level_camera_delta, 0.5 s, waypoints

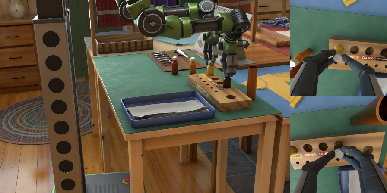R 329 483 1500, 0 100 0, 23 0 -97, 12, tips 0 -15 145, 12 15 146, -12 13 146. L 288 484 1670, 0 100 0, 23 0 -97, 12, tips 0 15 145, 12 -14 146, -12 -14 146. Base. Camera 1389, -1 36 93, 100 3 0

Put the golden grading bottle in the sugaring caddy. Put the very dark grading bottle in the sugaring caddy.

R500500500500500500506t500496500i500503500m500504500 L501500500501500501505t500504500i500497500m500497500 B500500500
